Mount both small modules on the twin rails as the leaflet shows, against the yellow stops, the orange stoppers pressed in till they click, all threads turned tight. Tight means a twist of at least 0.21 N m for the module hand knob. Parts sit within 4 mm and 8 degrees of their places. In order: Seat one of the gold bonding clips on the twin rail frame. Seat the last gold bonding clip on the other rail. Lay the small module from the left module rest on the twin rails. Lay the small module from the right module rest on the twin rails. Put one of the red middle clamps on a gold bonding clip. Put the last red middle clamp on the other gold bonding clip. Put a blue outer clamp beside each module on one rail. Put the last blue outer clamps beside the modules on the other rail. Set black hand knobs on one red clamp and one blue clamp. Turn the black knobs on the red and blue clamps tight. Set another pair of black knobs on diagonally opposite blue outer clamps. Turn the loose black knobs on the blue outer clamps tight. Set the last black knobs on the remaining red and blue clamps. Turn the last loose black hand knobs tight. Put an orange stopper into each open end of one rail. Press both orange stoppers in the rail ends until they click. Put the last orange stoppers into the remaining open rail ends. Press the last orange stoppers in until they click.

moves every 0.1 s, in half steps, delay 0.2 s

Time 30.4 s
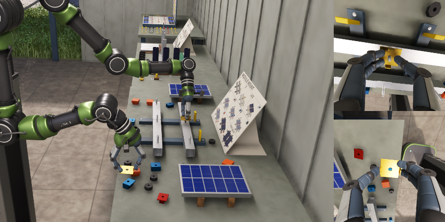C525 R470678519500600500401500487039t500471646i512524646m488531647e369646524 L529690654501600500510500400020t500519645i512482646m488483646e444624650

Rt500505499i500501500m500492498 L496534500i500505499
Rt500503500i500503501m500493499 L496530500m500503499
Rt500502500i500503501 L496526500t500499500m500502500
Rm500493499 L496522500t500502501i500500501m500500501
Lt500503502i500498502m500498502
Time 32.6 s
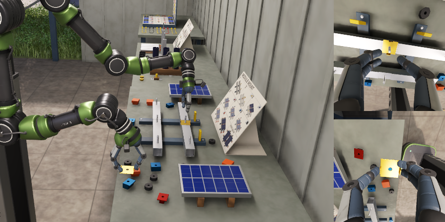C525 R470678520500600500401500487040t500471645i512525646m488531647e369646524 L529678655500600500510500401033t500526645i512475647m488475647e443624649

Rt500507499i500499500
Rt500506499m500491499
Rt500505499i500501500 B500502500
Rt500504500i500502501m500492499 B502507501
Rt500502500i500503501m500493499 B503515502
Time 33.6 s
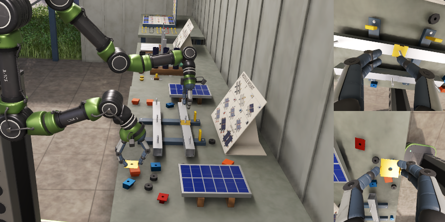C525 R474678531500600500401500486040t500471646i512526646m488531647e373646533 L531678667500600500511500401033t500526645i512475647m488475647e445624659

Rt500506499i500498500m500492499 B511555508
Rt500510498i500495499m500489498 B512560509
B513563510
B513566510
Rt500506499i500501500m500491498 B513568510
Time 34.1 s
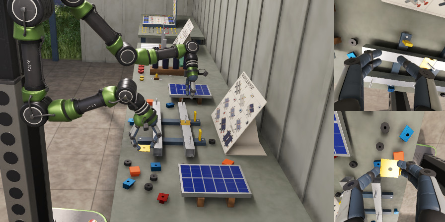C525 R485678566500600500402500483038t500472645i512523645m488531647e384646567 L537678704500600500515500401033t500526645i512475647m488475647e452625695

R497498501t500504499m500492498 B513569510
Rt500503500i500503501m500493499 B514568511
Rt500502500i500503501m500494499 B514567511
Ri500503501 B513566510
Rt500502499m500495499 B512563509
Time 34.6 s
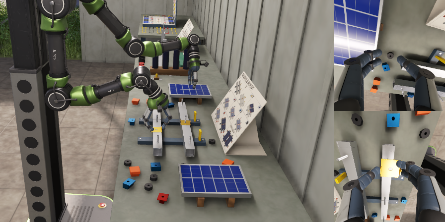C525 R495678603500600500402500479039t500472646i512524646m488532647e393646596 L543678742500600500518500402033t500526645i512475647m488475647e457625726

Ri500502500 B512559509
B511555509
Rt500504500i500499500m500493499 B510551508
Rt500507498i500496499m500491498 B509545507
Rt500510498i500495499m500489498 B508538505
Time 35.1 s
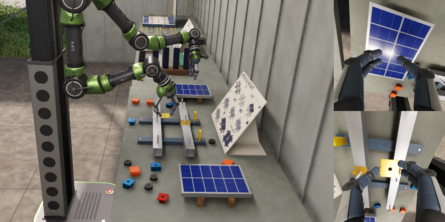C525 R503678639500600500403500476041t500471646i512527646m488531647e402646628 L546679779500600500521500402033t500526645i512475647m488475647e461625761

Rt500509498 B506530504
Rt500507499i500499500m500491498 B505523504
Rt500504499i500501500m500492498 B503516503
Rt500503500i500503501m500493499 B502509501
Rt500502500m500493499
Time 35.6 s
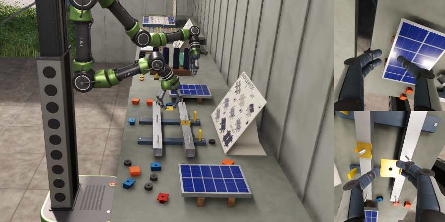C525 R508678659500600500403500474038t500472645i512522646m488532647e407646649 L548679800500600500523500403033t500526645i512475647m488475647e464625783

Ri500503501m500494499
Rt500502499
Ri500502500m500495499
hold
Rt500504500i500500499m500493499
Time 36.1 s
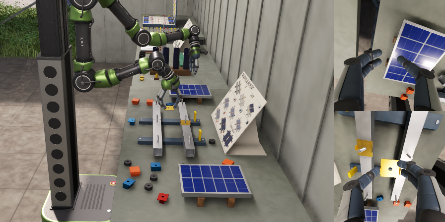C525 R508678659500600500403500474041t500471646i512526647m488531647e407646650 L548678800500600500523500403033t500526645i512475647m488475647e464625784

Rt500507498i500497499m500491498
Rt500510498i500495499m500489498
hold
Rt500508498
Rt500506499i500499500m500491498
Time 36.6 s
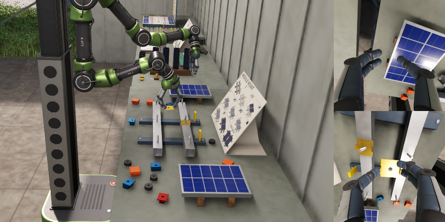C525 R508678659500600500403500474038t500472645i512523646m488531647e407646650 L548678801500600500523500403033t500526645i512475647m488475647e464624784

Rt500504499i500502500m500492498
R495498497t500503500i500503501m500493499
R482498491500502500500t500502500m500493499
R463500480i500503501m500494499
R440506468500506500500
R426512460500506500500t500502499m500495499
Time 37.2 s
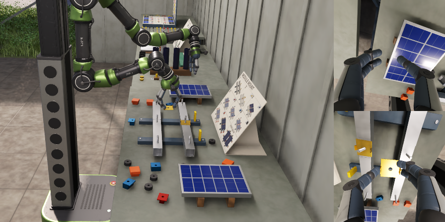C525 R506678658500600500403500475040t500471646i512525646m488531647e405646650 L548678801500600500523500403033t500526645i512475647m488475647e464625784

R434520465500506500500
R453524474i500501500
R473518486t500505499i500499499m500492498
R488510493t500509498i500496499m500490498
R497502498t500510498i500495499m500489498
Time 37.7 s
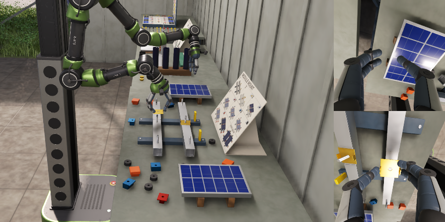C525 R494682652500600500402500478041t500471645i512526646m488531647e392644651 L548678801500600500523500403033t500526645i512475647m488475647e464624784

hold
Rt500508498m500490498
Rt500506499i500501500m500491498
Rt500504499i500503500m500492498
Rt500502500m500493499
Ri500503501
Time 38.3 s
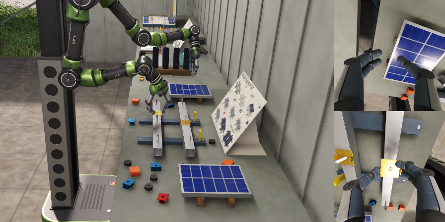C525 R494682652500600500402500478037t500472645i512521645m488532647e392644651 L548678801500600500523500403033t500526645i512475647m488475647e464624784

hold
Rt500505499i500499500m500491498
Ri500499500
R498502499m500493499
R500506500t500504499
R500508500500498500500i500501500m500494499
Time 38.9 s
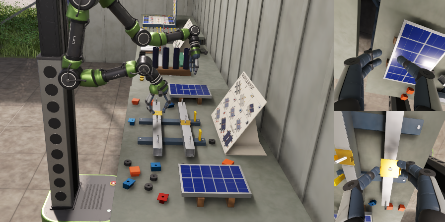C525 R494682652500600500402500478039t500471646i512524646m488531647e392644651 L548678801500600500523500403033t500526645i512475647m488475647e464624784

R500510500t500503499
R500510500i500502500m500494499
R498512499i500501500
R498510499t500506499i500498500m500491498
Rt500509498i500496499m500489498
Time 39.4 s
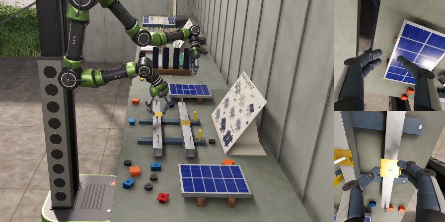C525 R494685652500600500403500477040t500471645i512526646m488531647e392644651 L548678801500600500523500403033t500526645i512475647m488475647e464624784

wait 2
Rt500505499i500499500m500493499
Rt500501500i500501500m500498500
Rt500499500i500502500m500501500
R497500498t500497500i500504500m500502500
Rt500496500i500505501m500503500
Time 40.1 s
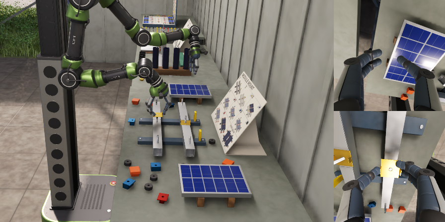C525 R494685652500600500403500477039t500471645i512523645m488532647e392644651 L548678801500600500523500403033t500526645i512475647m488475647e464624784

Rt500495500i500507501m500504500
Rt500494500i500510501m500505500
Ri500509500m500501499
R498500499
Ri500503500m500499500
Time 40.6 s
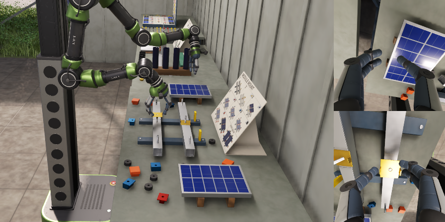C525 R494685652500600500403500477051t500465645i512531646m488537647e392644651 L548678801500600500523500403033t500526645i512475647m488475647e464624784

hold
R498498499
R498494499
R498486499
R498478499
R498472499
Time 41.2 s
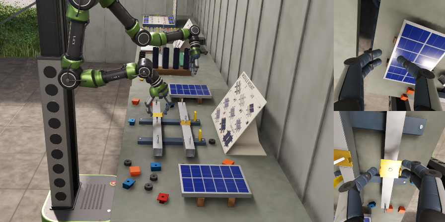C525 R494685652500600500403500477055t500463645i512535646m488536647e392644651 L548678801500600500523500403033t500526645i512475647m488475647e464624784

R498474499
hold
hold
hold
R498498499500498500500t500501500m500499500
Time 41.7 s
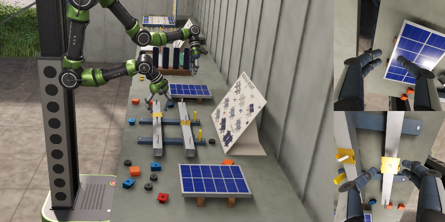C525 R494681652500600500403500477055t500463645i512535646m488536647e393644651 L548678801500600500523500403033t500526645i512475647m488475647e464624784

R499498502500484500500t500509500i500491500m500491500
R499498502500464500500t500512500i500488500m500488500
R497500501500436500500t500512500i500488500m500488500
R497500501500412500500t500511500i500488500m500488500
R497498501501394498500t500503500i500498500m500497500
R498498503501384498500t500502500i500498500m500497500
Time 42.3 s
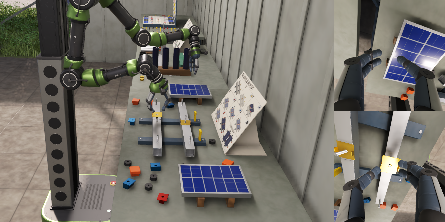C525 R494680652500600500408499461035t500474645i512526646m488526647e394645652 L548678801500600500523500403033t500526645i512475647m488475647e464624784

R499498502503382499500t500501500i500499500m500498500
R499498502502388501500t500505499i500496499m500495499
R497498501502406501500t500501500i500499500m500499500
R497500501500430500500t500504499i500497499m500497499
R497516501500458500500t500500501i500499500m500499500
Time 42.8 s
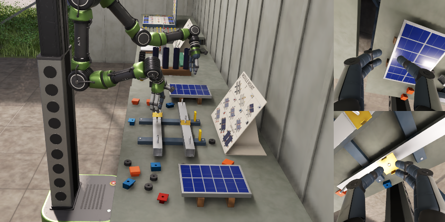C525 R494680653500600500465500406024t500479645i512520646m488520647e405646652 L548678801500600500523500403033t500526645i512475647m488475647e464624784

R497530501t500502500m500498500
R497538501t500504499i500497500m500496499
R497536498t500499500i500499501m500501500
R497534498m500501500
R497534498i500501501
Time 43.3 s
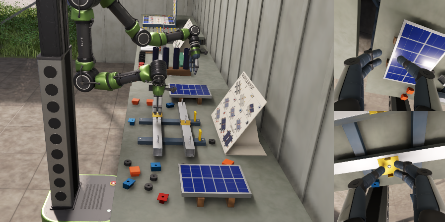C525 R494684653500600500497500400018t500482645i512518646m488517646e410646651 L548678801500600500523500403033t500526645i512475647m488475647e464625784

R498538499m500503501
R498536499t500497502i500502501
R498536499t500496502m500504502
R498534499
R498532499t500496501i500503501m500504502
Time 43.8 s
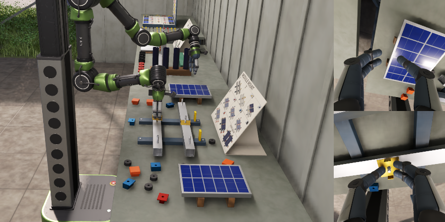C525 R494691653500600500497500400016t500483645i512517646m488516646e409646651 L548678801500600500523500403033t500526645i512475647m488475647e464624784

R497528498t500496501
R497524498t500496501i500503501
R497520498m500504501
Ri500503501
hold
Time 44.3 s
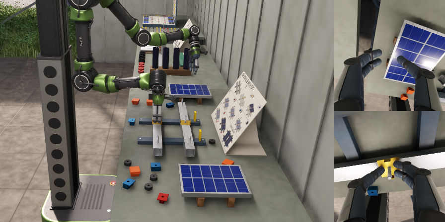C525 R494695653500600500497500400019t500481645i512518646m488517646e408646651 L548678801500600500523500403033t500526645i512475647m488475647e464624784

Rm500504502
Rt500496502
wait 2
R497492498t500486501i500513501m500515501 L491492488499504497500t500508500i500492500m500492500
R498462499499500497500t500474501i500524501m500526501 L480486474498508496500t500516500i500483500m500484500
R507416504501502494500t500464499i500534499m500536499 L461484449497514493500t500517500i500483500m500483500
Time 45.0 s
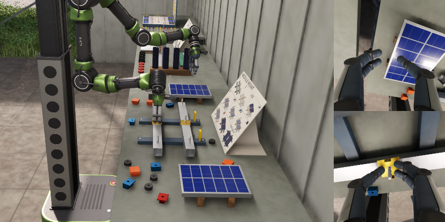C525 R494695653500600500497500400019t500481645i512518646m488518646e408646651 L548678801500600500523500403034t500526645i512475647m488475647e464624784

R519378511501504491500t500481499i500518499m500519499 L443484428495522490500
R543364526501508491500t500495499i500506499m500505499 L426490409494528487500
R568370538500512496500t500505500i500497500m500496500 L420494401492530486500
R595392555501516498500 L418500395492532486500
R615414564501520503500 L419502393493532484500
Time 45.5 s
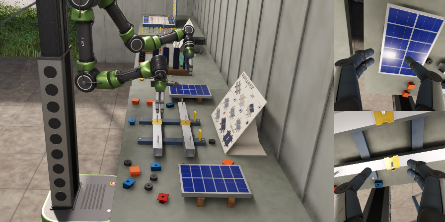C525 R500673657505600500493500400075t500453645i512545647m488546647e415646650 L537676786508600496507495400069t500544645i512458647m488458647e451635776

R629438573501522505500 L419504393493532484500
R635452578501522505500m500499500 L418504395494532483500
R638468581501524505500 L416506396494532483500
R638480581501524503500 L416508396494532483500
R638492581502524501500 L417512394497532482500
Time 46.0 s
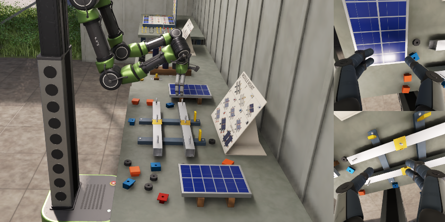C525 R527659672501600500478500403071t500455646i512543647m488544647e444640652 L520677763519598489483492402069t500544645i512458647m488458647e431643766

R638500581500524500500 L420516396497532482500
R638512578501522498500 L423522403499530483500
R629524573501522498500 L432528415498526485500
R600536555499516497500 L450534440497518489500
R566540537499512497500 L469534463498512492500
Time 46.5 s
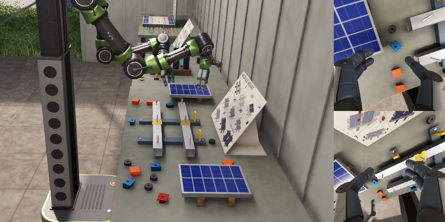C525 R553659688499600500463500407071t500455646i512543647m488543647e464630658 L506680743527595483463494407069t500544645i512458647m488458647e415646761

R532532517 L484526481
hold
R501506498
hold
hold
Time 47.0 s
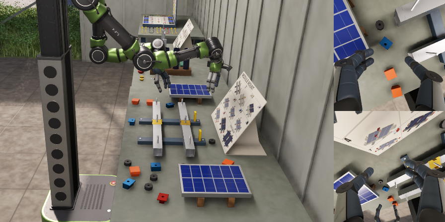C525 R565665694500600500457500410071t500455646i512543647m488543647e473622662 L501685736530593480456496410069t500544645i512458647m488458647e406646761

B500500501
B502497507
B507492519
R498500499 B512486533
B517481545
L502500497 B521477556
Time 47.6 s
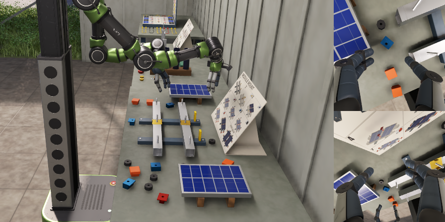C525 R566665697500600500459500409071t500455646i512543647m488543647e475622663 L501685738531593481458495409069t500544645i512458647m488458647e406646760

B525474565
B527472572
B529470576
B529470578
B529470577
